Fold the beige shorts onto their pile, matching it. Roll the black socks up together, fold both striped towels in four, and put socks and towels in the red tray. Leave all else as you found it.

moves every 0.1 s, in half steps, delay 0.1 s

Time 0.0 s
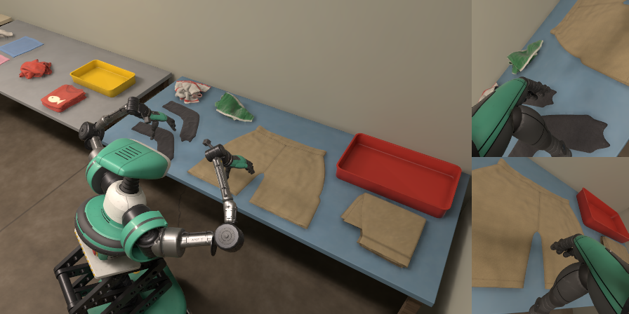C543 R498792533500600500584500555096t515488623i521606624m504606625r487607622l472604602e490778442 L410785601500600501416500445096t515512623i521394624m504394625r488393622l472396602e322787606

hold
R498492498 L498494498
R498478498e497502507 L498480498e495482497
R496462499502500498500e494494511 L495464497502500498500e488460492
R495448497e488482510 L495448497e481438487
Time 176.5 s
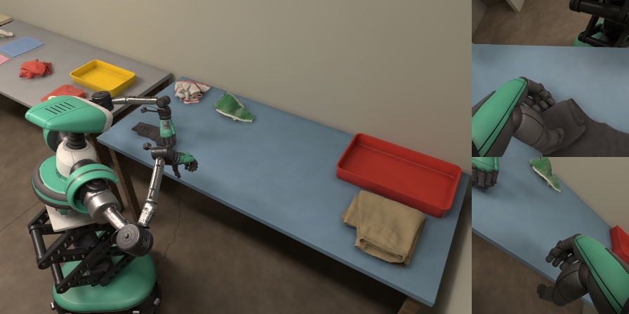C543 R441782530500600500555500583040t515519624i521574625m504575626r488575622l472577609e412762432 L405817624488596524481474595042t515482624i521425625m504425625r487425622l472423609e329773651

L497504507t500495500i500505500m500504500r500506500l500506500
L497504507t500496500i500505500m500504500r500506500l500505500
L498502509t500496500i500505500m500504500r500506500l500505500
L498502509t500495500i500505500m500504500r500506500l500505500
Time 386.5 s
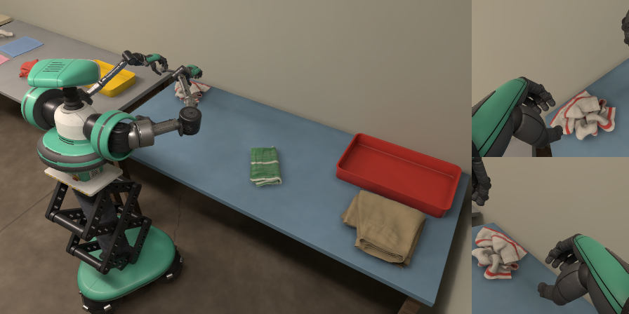C543 R441765686504592538532463587035t515522624i521572625m504572625r487573621l472575609e450742564 L398765716531592523440538429035t515478624i521428625m504428625r488427622l473426609e303767648

R501560504e492610512 L503560504e512572500
R500560502e492606512 L500560502e510572500
R500550500e496592511 L500548500500500500500e509566504
R498540498e496584511 L500540498e511562506
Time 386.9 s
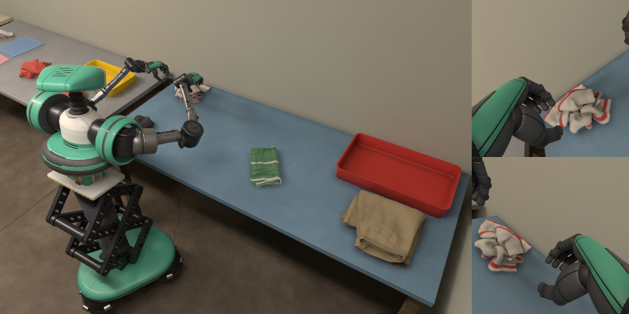C543 R441778687504593537532464588035t515522624i521572625m504572625r487573621l472575609e449763566 L398778716531593522440537429035t515478624i521428625m504428625r488427622l473426609e304781647

R500538498e496580513 L500538498e512560508
R500538500e494582513 L500536498e510560508
R498530500e493582518 L498528500e512558510
R498514498502500500500e490576520 L498514498502500500500e514552512
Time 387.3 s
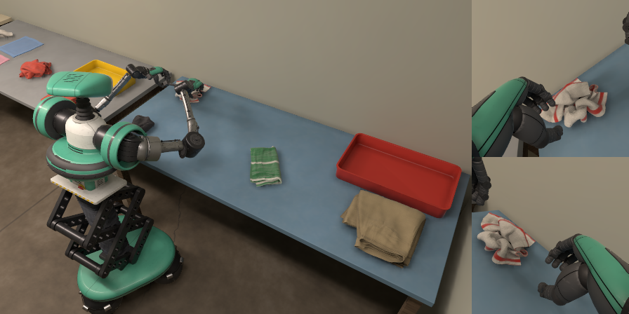C543 R441786686504593537532463587035t515522624i521572625m504572625r487573621l472575609e448780568 L398786716531593522440537429035t515478624i521428625m504428625r488427622l473426609e306793649

R498498498e489548516 L498498498e511528506
R500492498e491518508
hold
L499504496
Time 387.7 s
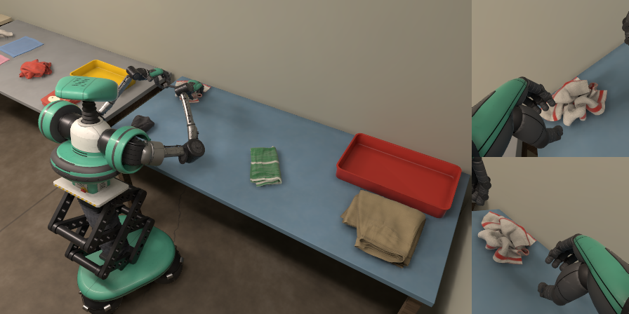C543 R441787687504592538532462587035t515522624i521572625m504572625r487573621l472575609e446790571 L398787716531592523440538429035t515478624i521428625m504428625r488427622l473426609e309800650

hold
R501504504t500498500i500502500m500502500r500501500l500501500
R499512527504494497500t500495500i500505500m500505500r500505500l500505500
R497524558509486496500
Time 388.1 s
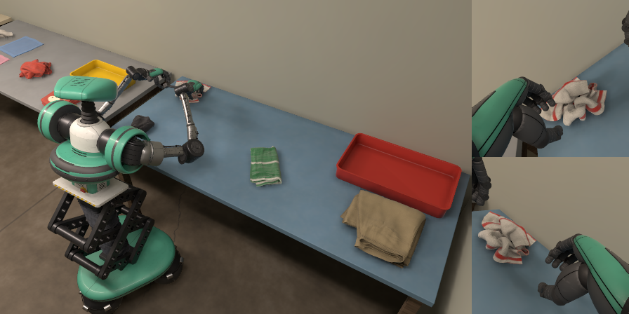C543 R441788686504592538532463587035t515522624i521572625m504572626r487573621l472575609e446790571 L398788716531592523440537429035t515478624i521428625m504428625r488427622l473426609e308800650

R496536576513480495500
R496540578513480495500
R497538572515480495500
R498534565515480495500
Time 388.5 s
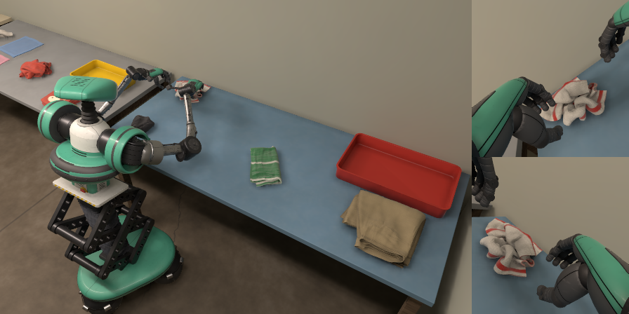C543 R441794700502589545521456587044t515517624i521576625m504577626r487577621l472579609e442790577 L397788716531592523440537429035t515478624i521428625m504428625r488427622l473426609e308800650

R497536560515478495500
R496536554515480495500
R497536547513482495500
R498534543510486498500
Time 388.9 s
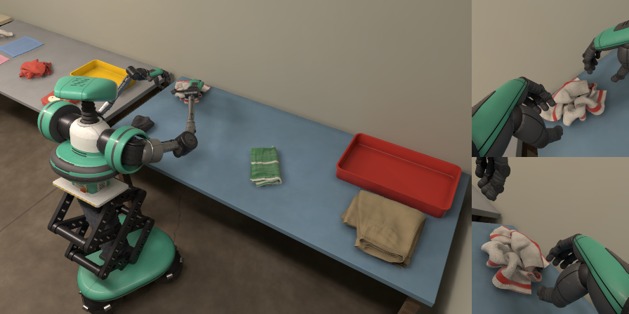C543 R440800712498585553507447585044t515517624i521577625m504577626r487578621l472579609e437788583 L397788716531592523440537429035t515478624i521428625m504428625r488427622l473426609e308800650

R499530539508490499500
R498532535508492499500
R499532527506490499500
R500530520506490499500
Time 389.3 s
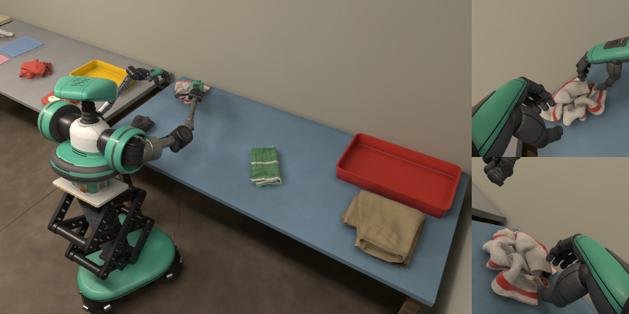C543 R440807721495582558499442582044t515517624i521577625m504577626r487578621l472579609e431785590 L397788716531592523440537429035t515478624i521428625m504428625r488427622l473426609e308800650

R499526514
R498526509502498498500
R499524504
R499522504
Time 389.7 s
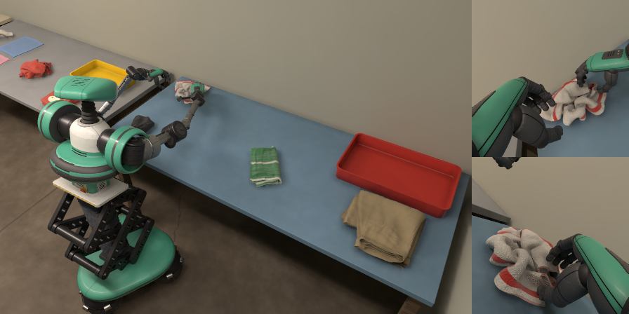C543 R439813724492580559495440580044t515517624i521577625m504577626r487578621l472579609e424782596 L397788716531592523440537429035t515478624i521428625m504428625r488427622l473426609e308800650

R498516502
R498508500
Rt501497501
hold
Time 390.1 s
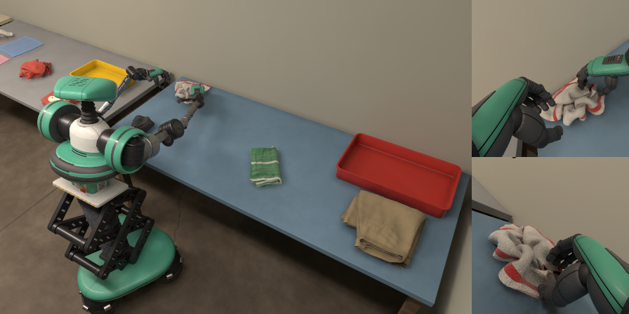C543 R439815724493580559495440580042t515520624i521577625m504577626r487578621l472579609e422780598 L397788715531592523440537429035t515478624i521428625m504428625r488427622l473426609e308800650

Rt501495501
R500506498502500500500
R499510494510500500500t500494500
R504510487514500501500
R508510480t501493500
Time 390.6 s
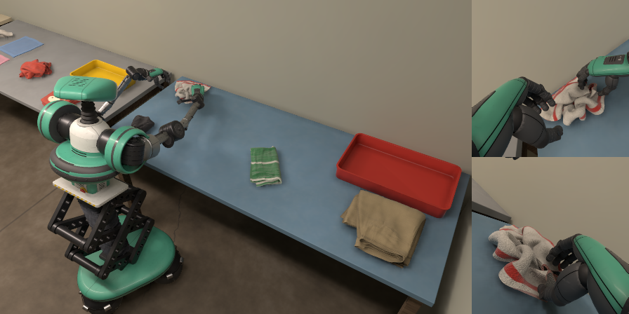C543 R439815724493578563495437577042t514520624i521577625m504577626r487578621l472579609e422782597 L397788715531592523440537429035t515478624i521428625m504428625r488427622l473426609e308800650

R509508474
R511506470t500490501
R510506466t499489501
R510506466t499488501e535526459
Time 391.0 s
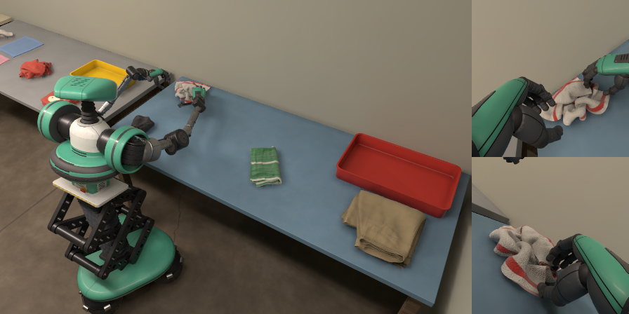C543 R441815720493576565495435576041t516521624i521577625m504577626r487578621l472579609e427790590 L397788716531592523440537429035t515478624i521428625m504428625r488427622l473426609e308800650

R509508464e535522459
R510508466t498488501e529518460
R510508466t498488501e525516463
R508508468496500501500t498487501
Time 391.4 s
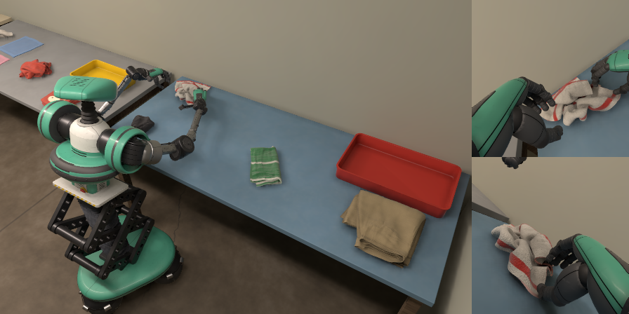C543 R443815713493575565495434575043t516519624i521577625m504577626r487578621l472579609e433794583 L397787716531592523440537429035t515478624i521428625m504428625r488427622l473426609e308800650

R511510470494502501500
R509512470492502500500t498487500
R509512470492502500500
R508512468492502500500
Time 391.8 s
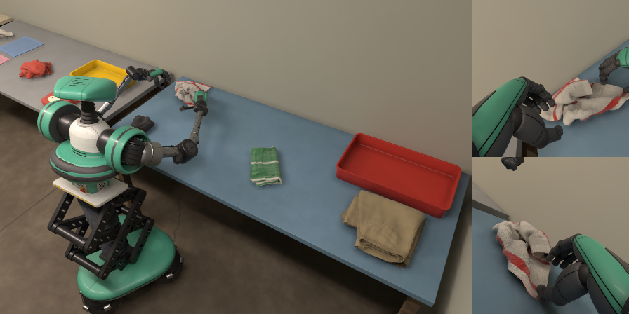C543 R445815708494577563496437577043t515518625i521577625m504577626r487578621l472579609e438795577 L397788715531592523440537429035t515478624i521428625m504428625r488427622l473426609e308800650

R511512470492502500500t498487500
R511512470492502500500
R509512474492502500500t499486500
R505512483
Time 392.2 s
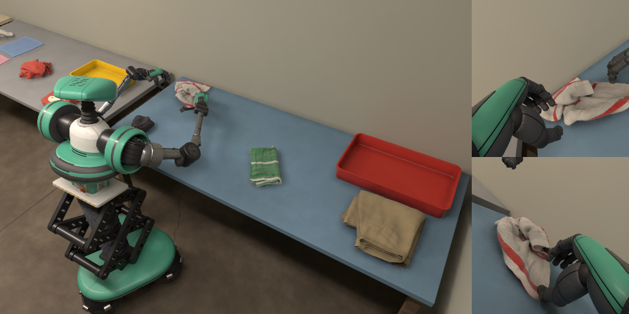C543 R447815702495580560497440580044t515518624i521577625m504577626r487578621l472579609e441796572 L397788715531592523440537429035t515478624i521428625m504428625r488427622l473426609e308800650

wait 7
Rt499486500
hold
hold
hold
hold
Rt500486499
hold
Rt500492500i500498500m500497500r500498500l500498500
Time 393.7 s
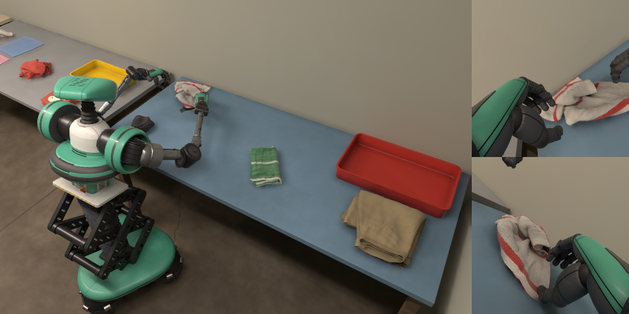C543 R447815701495581559497441581045t515516624i521577625m504577626r487578621l472579609e442796570 L397788715531592523440537429035t515478624i521428625m504428625r488427622l473426609e308800650

R500514498488500500500t500498501i500497500r500496500l500496500
R498514502478500500500t500500501
R499514506471500499500t500502501m500499500
R499512506469500498500t500502500i500497499m500498499r500495500l500495500
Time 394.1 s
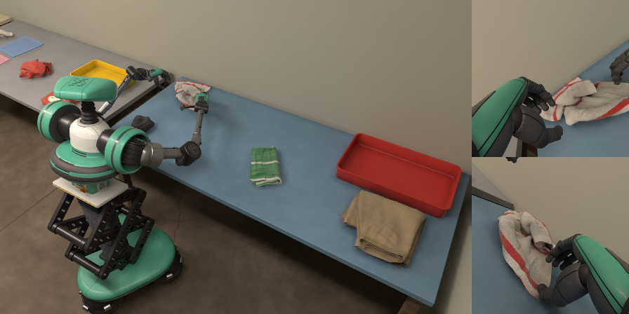C543 R447816701495586551498449586039t515520624i521574625m504574625r487574621l472576609e442795572 L397787715531592523440537429035t515478624i521428625m504428625r488427622l473426609e308800650

R499512506469500498500t500498501i500499500m500499500r500500501l501500500
R499512506469500500500t500498501l500501500
R499510506469500500500t500497501i500501501r500502500
R499512506469500498500t500496501l500501500
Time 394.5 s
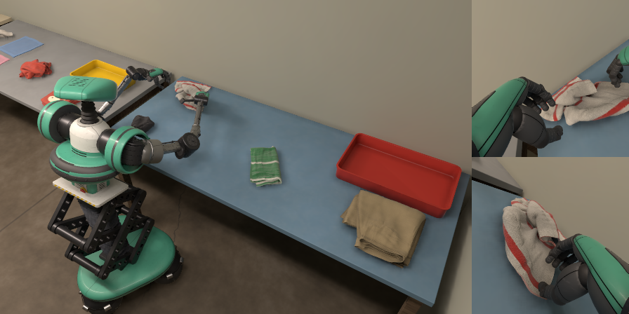C543 R447817702495594533497467594034t515524624i521573625m504573625r487573622l472575609e441788579 L397787715531592523440537429035t515478624i521428625m504428625r488427622l473426609e308800650

R501512506469500498500t500495501
R501514504471500497500t500494501
R501514504471500497500t500493501
R500514502471500499500t500492501
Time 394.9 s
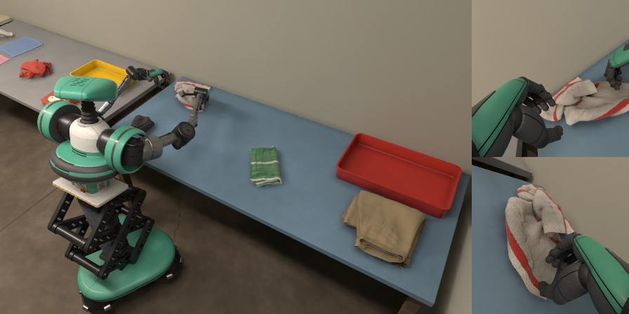C543 R447818703496599513496487599034t515524624i521573626m504573625r487573621l473576609e436780589 L397788716531592523440537429035t515478624i521428625m504428625r488427622l473426609e308800650

R502512500480502500500
R502510498489502498500t500491501
Rm500501500
Rt500492500m500502500
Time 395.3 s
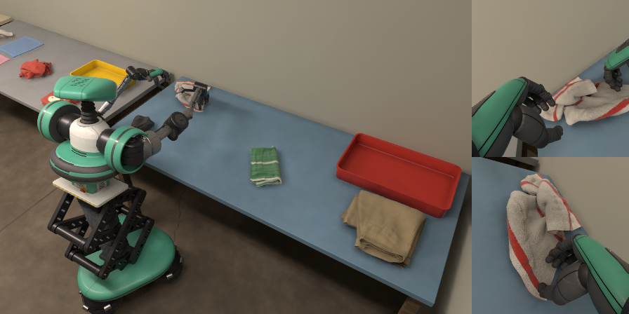C543 R447819703497600502497498600036t515521624i521573626m504572625r487573621l473576609e428771597 L397788716531592523440537429035t515478624i521428625m504428625r488427622l473426609e308800650

Ri500500499
Rt500503500i500493499m500496500r500495500l500495500
R503510493i500495500
R502510491r500495500l500495500
R502510491t500505500i500496500m500496501r500495500l500495500
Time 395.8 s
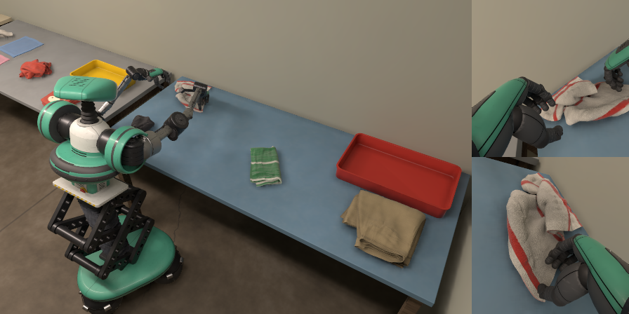C543 R447819702497600502497498600033t515521624i521569625m504569625r487570621l472572609e429771597 L397788715531592523440537429035t515478624i521428625m504428625r488427622l473426609e308800650

R503510493t500504500i500494500r500495500l500495500
R502510491t500504500m500496500r500495500l500495500
R502510491t500505500i500494500m500495500r500495500l500495500
R502510491t500505500i500494500m500495500r500495500l500495500
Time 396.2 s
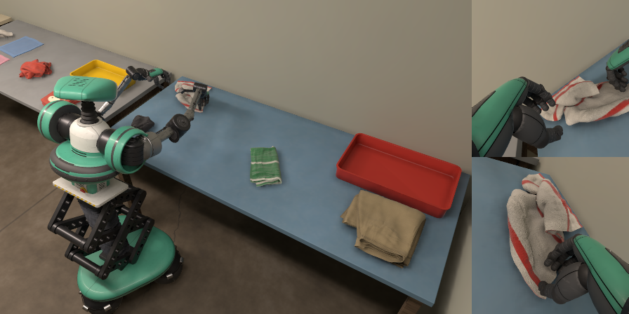C543 R447819701497600502497498600025t515525624i521565626m504565625r487564621l472566609e431773595 L397788715531592523440537429035t515478624i521428625m504428625r488427622l473426609e308800650

R502510491t500505500i500493499m500496500r500495500l500495500
R502510491t500505500i500493499m500495500r500495500l500494500
R502510491t500505500i500494500r500495500l500494500
R502510491t500506500i500495500m500496500r500495500l500494500
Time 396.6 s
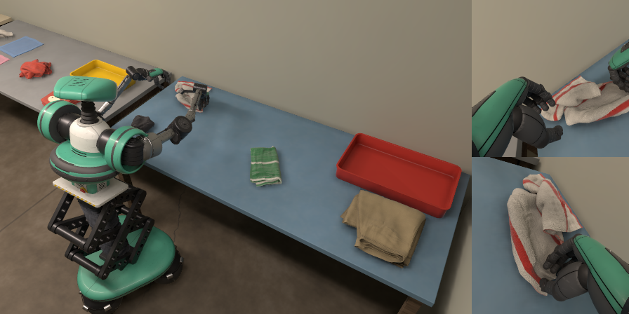C543 R447819700497600502497498600014t515530625i521558625m504559625r487557622l472559609e433775593 L397788715531592523440537429035t515478624i521428625m504428625r488427622l473426609e308800650

R502510491t500506500i500494500m500496501r500495500l500494500
R502510491t500506499i500493499m500496500r500495500l500494500
R503512493t500507499i500495499m500495500r500495500
Rt500508499i500497498m500494499r500496500
